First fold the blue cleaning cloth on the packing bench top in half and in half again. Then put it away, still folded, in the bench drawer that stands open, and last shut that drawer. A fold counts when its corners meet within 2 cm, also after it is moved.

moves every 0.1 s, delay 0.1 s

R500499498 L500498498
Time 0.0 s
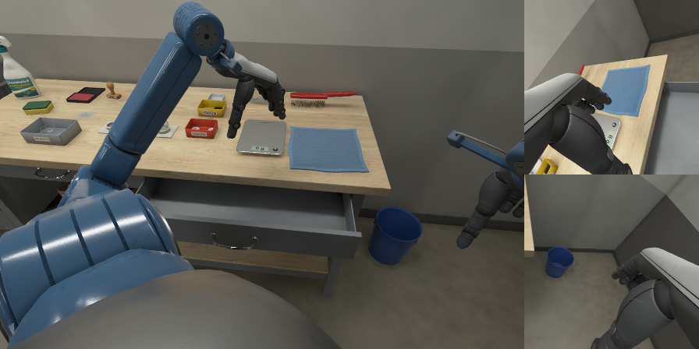C541 R613619348500600500578500562136t521485675i530648677m506649678r482650673l460647646e648577232 L496605418499600500421499438136t521515675i530352677m506351678r482350673l460353646e403620364

Li499500500m500502500
Li497500500m500527498r500515502l500503502
Li494500500m501563479r501559491l502532509
Li493500499m502577446r502584458l508576494
Lm503555439r503570425l510586454
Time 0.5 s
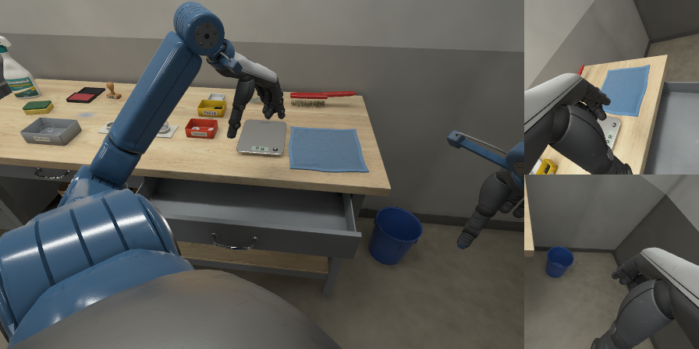C541 R613619348500600500578500562136t521485675i530648677m506649678r482650673l460647646e648577232 L496605418499600499421499438118t521516675i525352677m506400666r483393670l462375654e403620364

Lm502522457r502532436l507553436
Lr501506466l501515450
Lm500501491r501500491l500498478
L500499499i500499500m500500494r501499496l501498492
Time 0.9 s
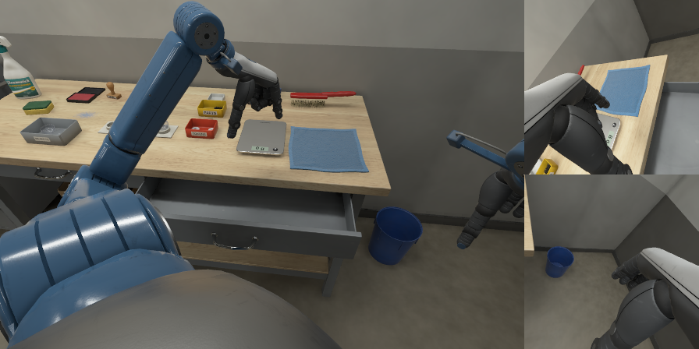C541 R613619348500600500578500562136t521485675i530648677m506649678r482650673l460647646e648577232 L496605418499600500421499438097t521516675i522357678m509438611r485444597l469446590e403620364

L505504510501503500500t500497501i500502500
L515512529502509500500t500493501i500506500
L522518543503512501500t500490501i500509500
L524520547504513501500t500489501i500509500
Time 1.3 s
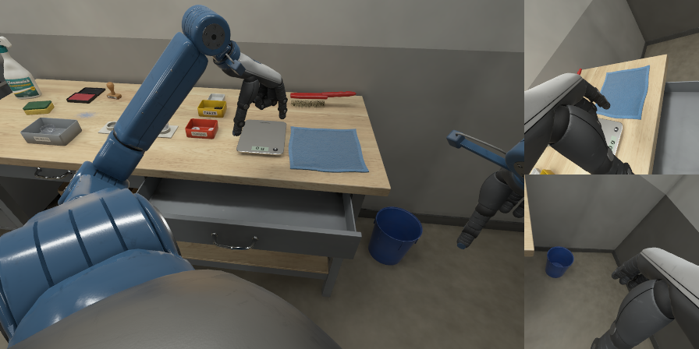C541 R613618348500600500578500562136t521485675i530648677m506649678r482650673l460647646e648577232 L500608426499600501417499445089t522510676i522362678m509438606r486443594l470444585e404618366

L524519547504513500500t499490500i499509500
L523519546505513499500t499490500i499510500
L523518546505513498500t500489500i500511500
L524519546505513499500t500489500i500511500
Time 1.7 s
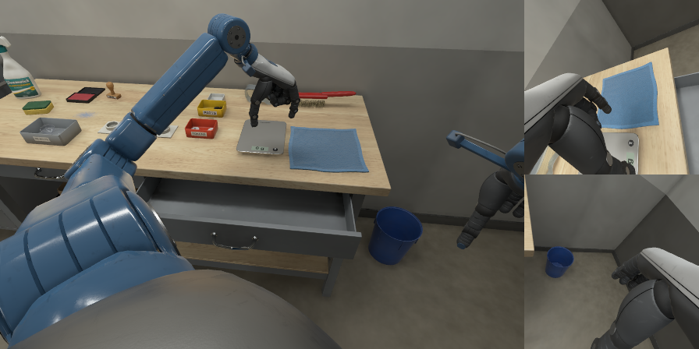C541 R613619348500600500578500562136t521485675i530648677m506649678r482650673l460647646e648577232 L510617446497600505408499462069t521497677i521374678m509438606r486443594l470444585e407609374

L523518544505513499500t500489500i500510500e525487520
R500499499 L521516541505511498500t500490500i500510500
L519515538505510498500t500490500i500511500
L520517537505511499500t500490500i500511500
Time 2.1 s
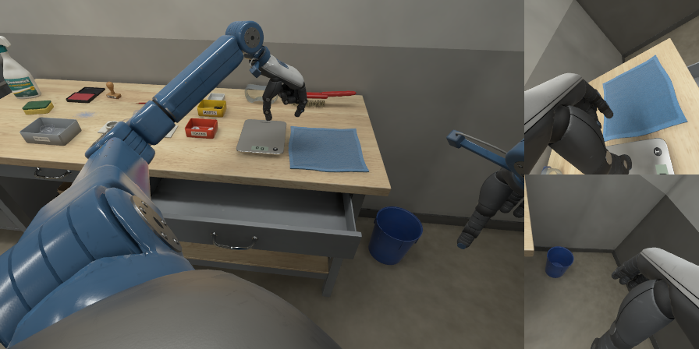C541 R613618348500600500578500562136t521485675i530648677m506649678r482650673l460647646e648577232 L519626466498600509402500480047t521482677i521390678m509438606r486443594l470444585e421603384

L520519538505511499500t500490500i500511500e553511514
L521523539505511499500t500490500i500511500
L522528540504512500500t500490500i500506500
L521531539505511501500t501489500i500506500
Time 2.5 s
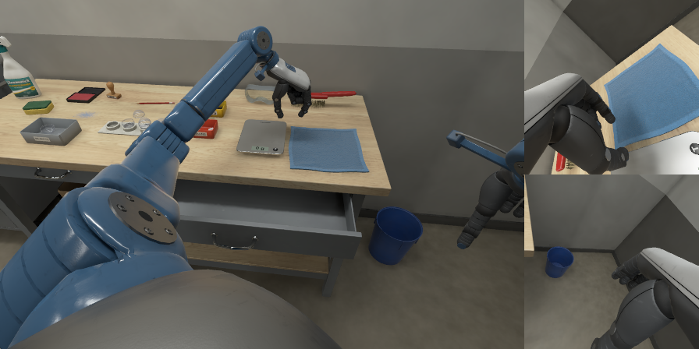C541 R613619347500600500578500562136t521485675i530648677m506649678r482650673l460647646e648577232 L528636483500599513400501497028t521470677i522402678m509438606r486443594l470444585e442605389

L520531536505510500500t500495499i500507499m500500499l500500499
L514523524504507500500t500501500i499502500m500500499
L507510510t500499500i500501500m500500501
L501500501503501500500t500496499i500504499m500500501
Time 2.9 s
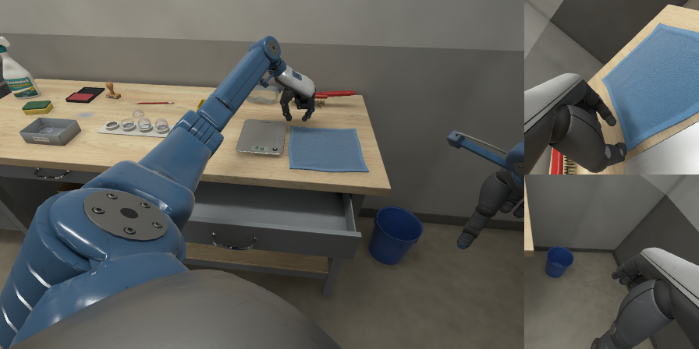C541 R613619347500600500578500562136t521485675i530648677m506649678r482650673l460647646e648577231 L533646494501599515400500507022t521465677i522406678m509438605r486443594l470444584e457602392

Lt501483497i502516496m500500497r500500497l500500497
Lt500499500i499499500m500499500r499500500l500501500
Lt500502501i499494501m500500501l500500501
Lr500500502
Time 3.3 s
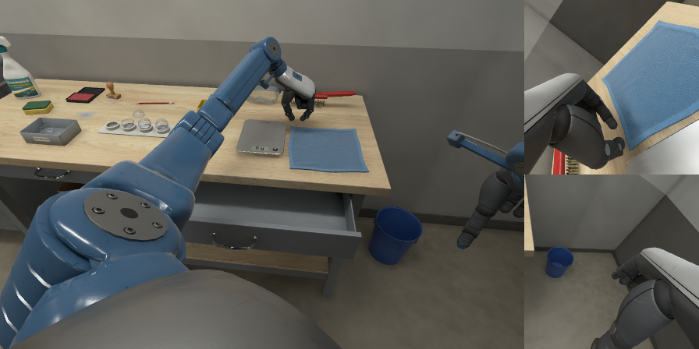C541 R613618347500600500578500562136t521485675i530648677m506649678r482650673l460647646e648577232 L533646494502598517400500508011t522457675i522412677m509438604r486443593l469445583e457602393

L500498497
L500496496
hold
hold
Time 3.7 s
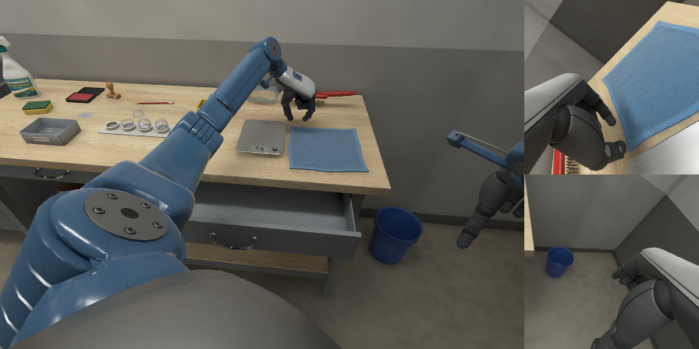C541 R613619347500600500578500562136t521485675i530648677m506649678r482650673l460647646e648577231 L534645494502598517400500508017t521461676i522406678m509438606r486443594l469444585e457602392

hold
hold
L501507498
L502515499
L503520499m499500500
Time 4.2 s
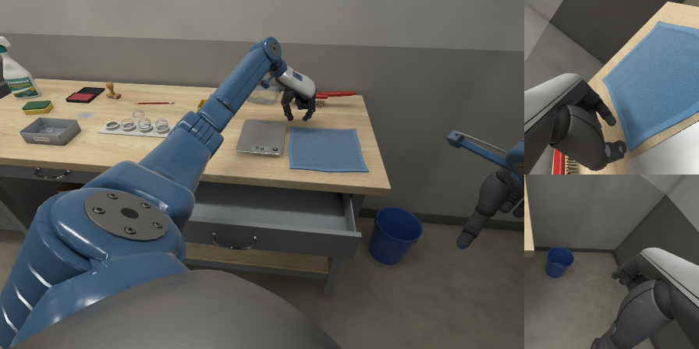C541 R613618347500600500578500562136t521485675i530648677m506649678r482650673l460647646e648577232 L534646494502598517400500508017t521461676i522406678m509438606r486443594l469444585e457602392

L503519499
L503519499
L502517499m500500499
L501515498
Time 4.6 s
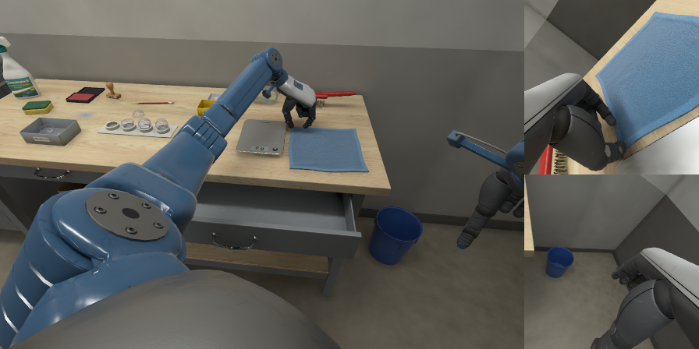C541 R613618347500600500578500562136t521485675i530648677m506649678r482650673l460647646e648577232 L535654494502599517400500508018t521461676i522407678m508438606r486443594l469444585e459605392

hold
hold
L501514500499501500500i499498501
hold
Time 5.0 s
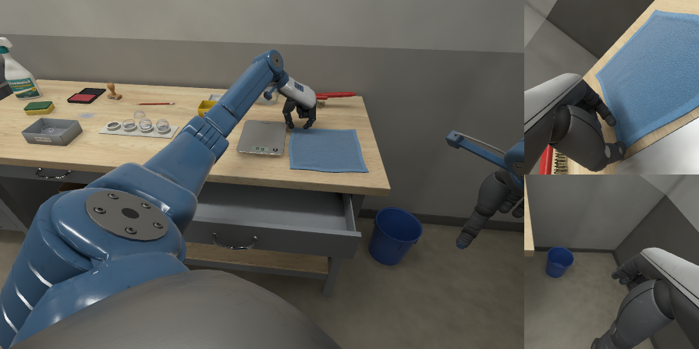C541 R613619348500600500578500562136t521485675i530648677m506649678r482650673l460647646e648578233 L536655495501598518400500507018t521462676i522407677m509438605r486443594l469444585e460605393

R500499500 Lt501496500i500502500m500500499r500500499l501500499
L500513499t501489498i501508498m500500496r500500496l501500496
L500508499t502478495i503518495m500500495
L501503499t504467490i505529490m500500495r500500496l501499496
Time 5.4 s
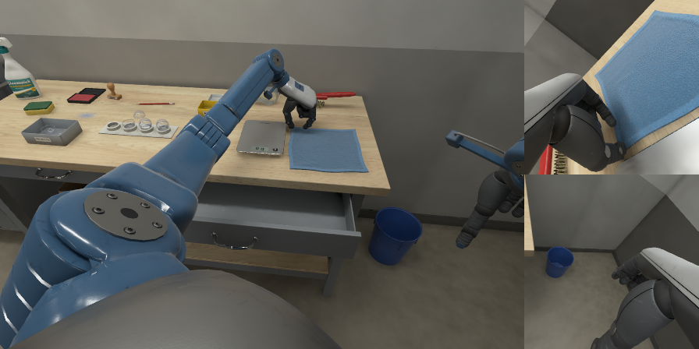C541 R613619348500600500578500562136t521485675i530648677m506649678r482650673l460647646e648578233 L536654496501598518400499508017t520461676i522409677m509438604r486443592l470444583e461604393

L502500498t504472490i504525490m500500496r500500496l501499496
L503499497t504479492i503519492m500500496r500500496
L502499497m500500496r500499496l500499497
L503499497t504479492i504520492m500500496r499499496l500499497
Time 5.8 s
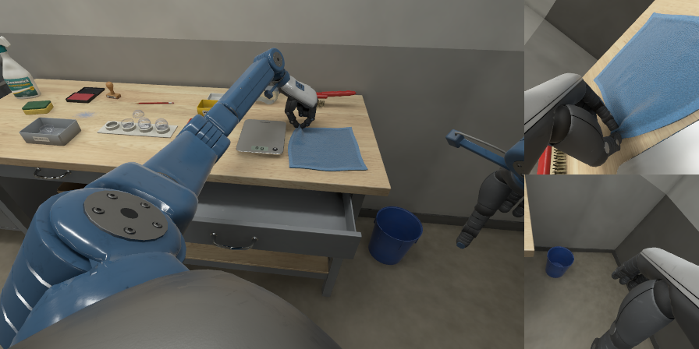C541 R613618347500600500578500562136t521485675i530648677m506649678r482650673l460647646e648577232 L536655494501599517400500508000t521445673i524423674m509438597r486443586l470443578e461604392

L503499497t504478492i504521492m500500496r499499496l500499497
L503499497t504477492i503522491m500500496r499499496l500499497
L502500498t503476491i502523490m500499496l500499497
L502500498t503475491i503524490r500498498
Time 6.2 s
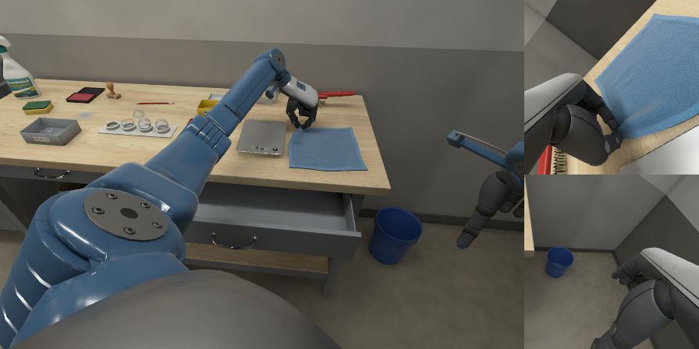C541 R613618347500600500578500562136t521485675i530648677m506649678r482650673l460647646e648577232 L537655494501599517400500508000t522445673i525423675m509438592r486442582l469442574e462604392

L503500498t504474490m500499498
L503500498t504474490i504525489r500498499
L503501497t501473489i499525488
Lr499498499
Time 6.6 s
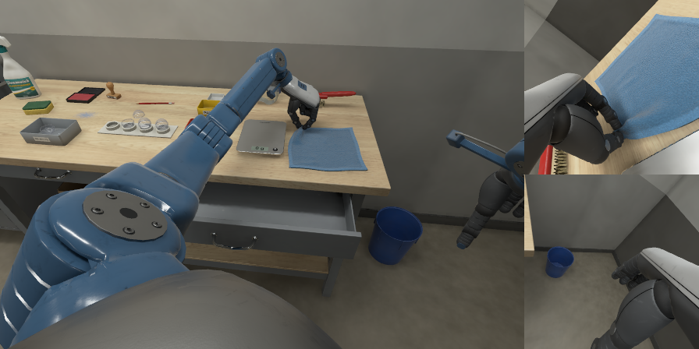C541 R613618347500600500578500562136t521485675i530648677m506649678r482650673l460647646e648577232 L539654494501599517400500508000t524445674i529424676m509436589r486440580l469441572e463604392

hold
L500500499
hold
hold
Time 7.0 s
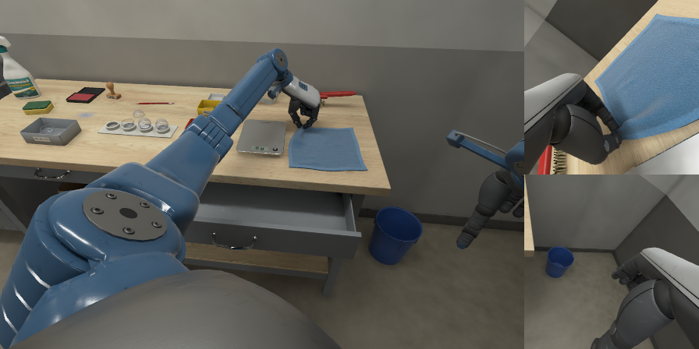C541 R613618347500600500578500562136t521485675i530648677m506649678r482650673l460647646e648577232 L539655494501599517400500508000t520445674i523423676m509436589r485439580l469441572e463604392

L497487488503500500500
L494474477505500500500
L492464469507500499500
L491462467507500499500
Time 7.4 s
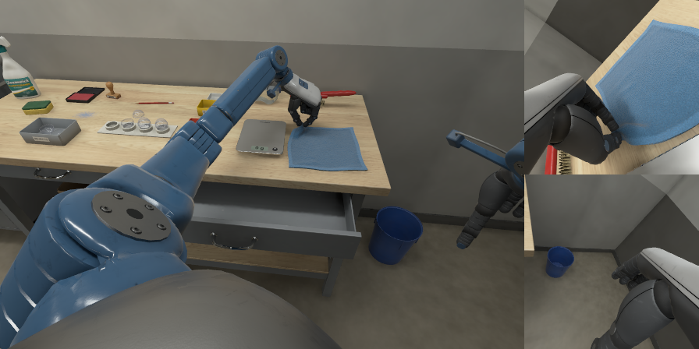C541 R613618347500600500578500562136t521484675i530648677m506649678r482650673l460647646e648577231 L538647487501597523400499508000t520445674i523423676m509436589r485439580l469441572e450609389

L491463466506500499500
L492467466506500499500
L493477463506500499500
L494489459507500499500
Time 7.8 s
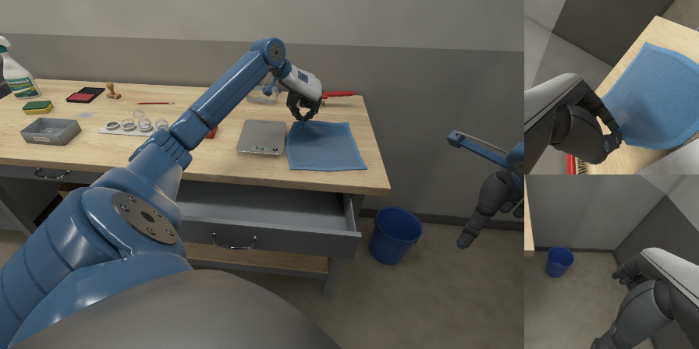C541 R613618347500600500578500562136t521484675i530648677m506649678r482650673l460647646e648577232 L535634474502594534400500508000t520445674i523423676m509436589r485439580l469441572e433610385

L495500457507500499500
L496507459506500499500
L497507471504500500500
hold
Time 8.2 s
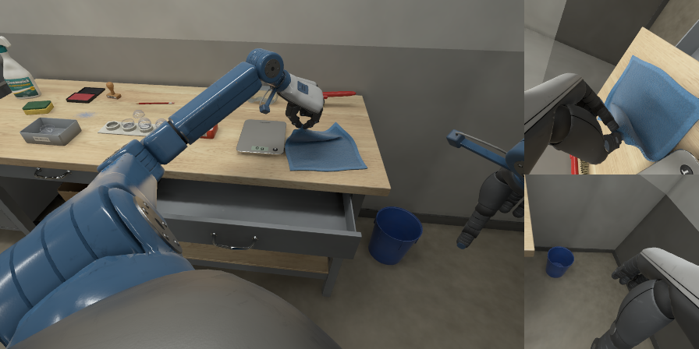C541 R613618348500600500578500562136t521484675i530648677m506649678r482650673l460647646e648577232 L534636461503591542400500508000t520445674i524423676m509436589r485439580l469441572e422613379

hold
Lt505474490i505525489
L500498498t504481494i503518493m500499499r500499498l500499499
Lt503488497i502511497m500499498
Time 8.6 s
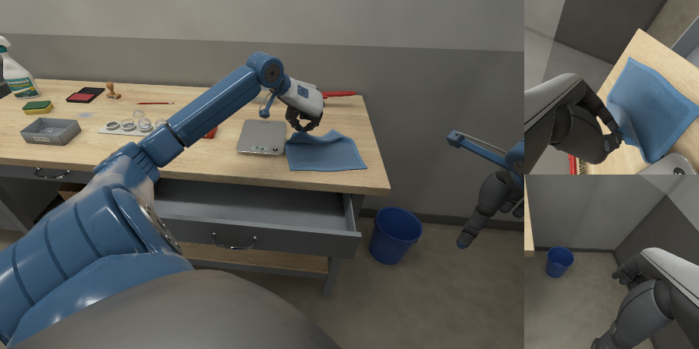C541 R613619348500600500578500562136t521484675i530648677m506649678r482650673l460647646e648577232 L533636459503591542400500508000t520445674i523423676m509436589r485439580l469441572e419614378

L498498496t503490497i502510497
L493502491t503489497m500500501
L490507486m500500501r500500501
L490512484502497500500i501511496l501501501
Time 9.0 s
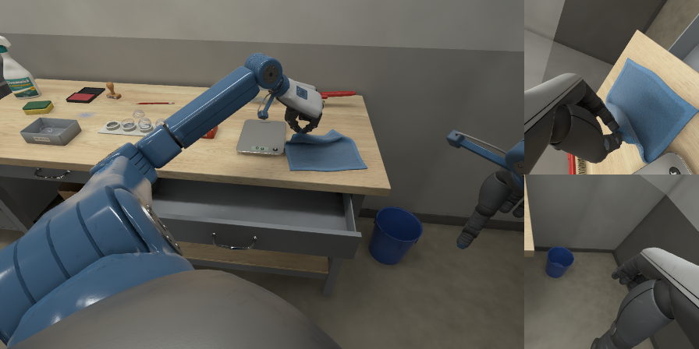C541 R613619347500600500578500562136t521484675i530648677m506649678r482650673l460647646e648577232 L531638457503591542400500508000t520445675i524423677m509436588r486438578l468440571e416614376

L492515485505495500500t503485495i502514495
L496519485507493500500t504481493i503518493
L499519485508493500500t504478492i503521492m500500501
L500516482506495500500t505474490i504524490
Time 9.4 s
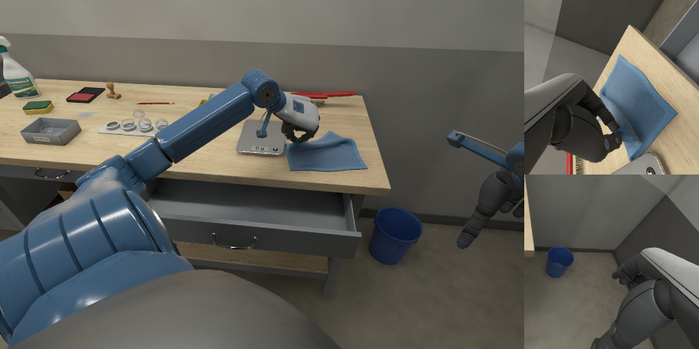C541 R613618348500600500578500562136t521484675i530648677m506649678r482650673l460647646e648577232 L529644452500587549400500500000t520445675i524423677m509436588r486438579l469441572e411618371

L499511479t505471488i505527488
L499508477501499501500t505468487i505528486
L499506479i504528486
L499503486
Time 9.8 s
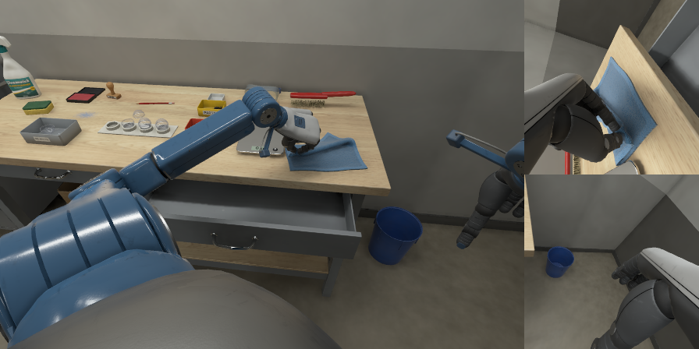C541 R613618348500600500578500562136t521484675i530648677m506649678r482650673l460647646e648577232 L529649445498585553400500497000t521445675i525424677m509436589r486438579l469441572e408623365

Li504529486
hold
Lt504475491i504523491m500500499r500500499
Lt504479492i503519492l500499500
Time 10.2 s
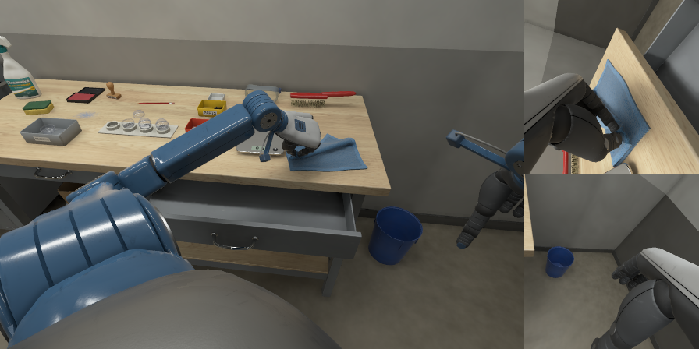C541 R613619348500600500578500562136t521484675i530648677m506649678r482650673l460647646e648577232 L529649442498585552400500497000t519445676i523424677m509436589r486438579l469441572e407624364

Lt503489496i502510496m500500503r500501502l501501502
Lt502505500i499493500m500501506r500502505l501503507
Lt502515501i498483501m499502514r500504512l502505509
Lt502517501i498482501m500501508r500502507l501502509
Li499486501m500500504
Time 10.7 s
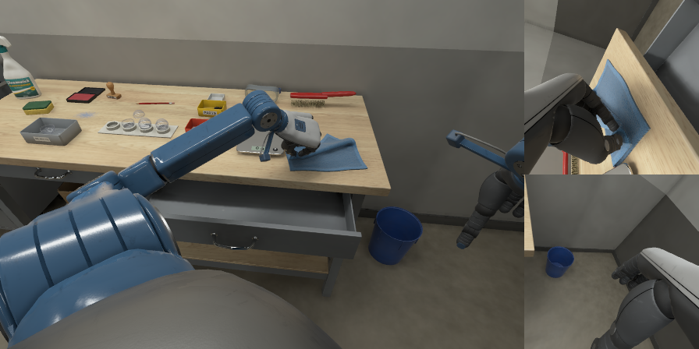C541 R613618348500600500578500562136t521484675i530648677m506649678r482650673l460647646e648577232 L529649443498585552400500497002t521451676i523417677m509437596r486441585l469444578e407624364

Lt500504500i499496500m500500503r500500503l501500503
Ll501500502
Lr500500503
Li500501500m500500503r500501502l500500501
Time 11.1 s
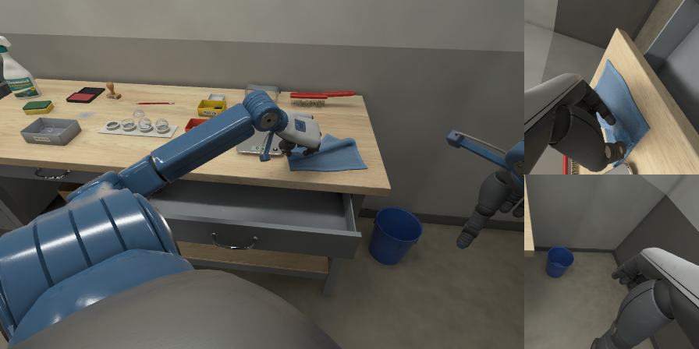C541 R613618348500600500578500562136t521484675i530648677m506649678r482650673l460647646e648577232 L529649443498585552400500497020t521462676i521404678m509438603r486442592l470445584e407624364

L501496500499499499500t500496500i500503500m500500502
L504487505495494497500t500491498i501508498m500500498r500500498l500499497
L507477511491490495500t501486497i502513497m500500495r500500496l501499496
L508472515489487494500t500503501i500498501m500500502r500500501l500500501
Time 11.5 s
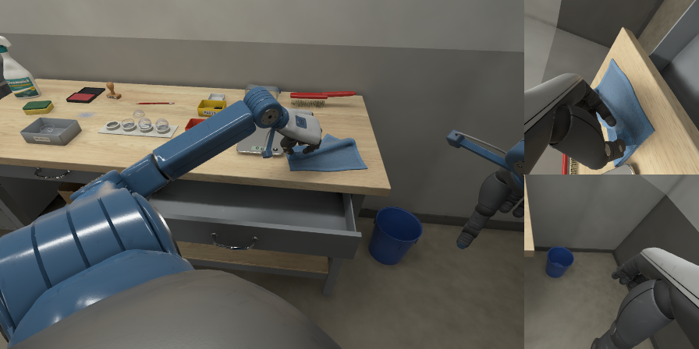C541 R613618348500600500578500562136t521484675i530648677m506649678r482650673l460647646e648577232 L530646445497589546401503489007t522454675i522412676m509438602r486443591l470444582e411624367

L509474516489487494500m499500503l500500502
L510479517489487493500l500500502
L511483518489487493500i499498500m500500501
L513490519489486494500t500501500m500500501
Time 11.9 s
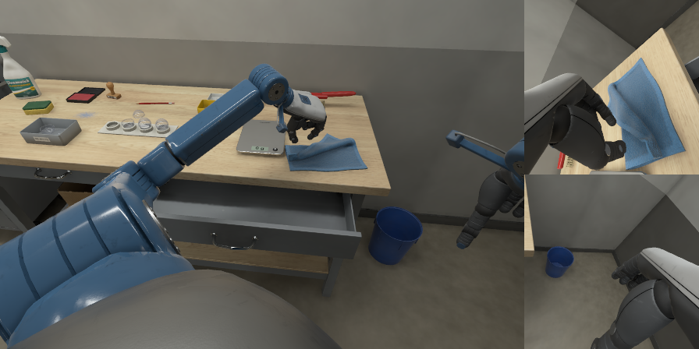C541 R613619348500600500578500562136t521484675i530648677m506649678r482650673l460647646e648577232 L534638451498595533404508472017t521461677i522406678m509438605r486443593l469444584e418623371

L514495521489486494500
L515500522489487494500
L516503523490487493500
L516504523490487493500
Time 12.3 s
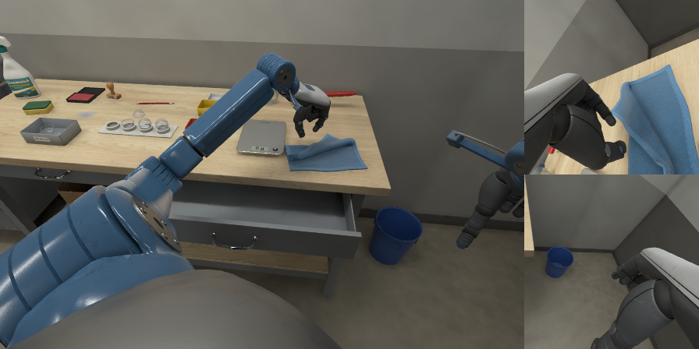C541 R613619348500600500578500562136t521484675i530648677m506649678r482650673l460647646e648577232 L540637459501599515412508453018t521461677i522406678m509438606r486443593l470444584e431623376

L516504523490486493500
L516504523490486494500
L516505523490487494500
L516505523490487494500
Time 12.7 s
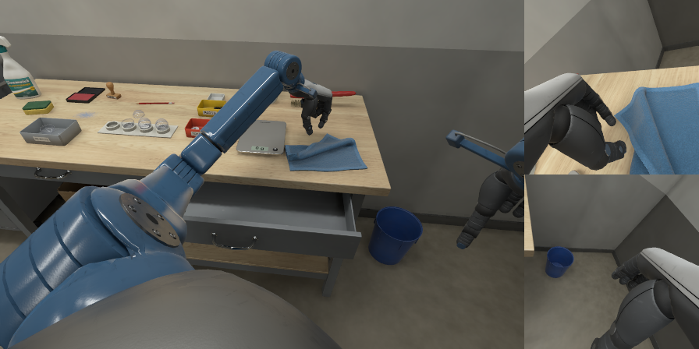C541 R613618347500600500578500562136t521484675i530648677m506649678r482650673l460647646e648577232 L548640469510599498425506434018t521461677i522406678m509438606r486443593l470444584e447624380

L515505523490486494500
L516505522490486494500i501500500m499500500
L514504520492487494500
L509502512496492496500
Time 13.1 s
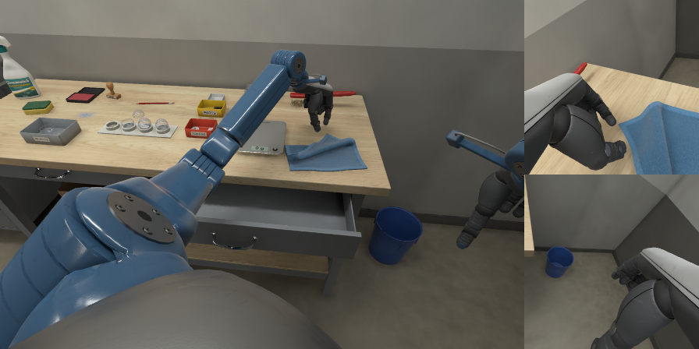C541 R613618347500600500578500562136t521484675i530648677m506649678r482650673l460647646e648577232 L554642477518597485437500422018t521461677i522406678m508438606r486443593l470444584e457622382

hold
hold
hold
hold
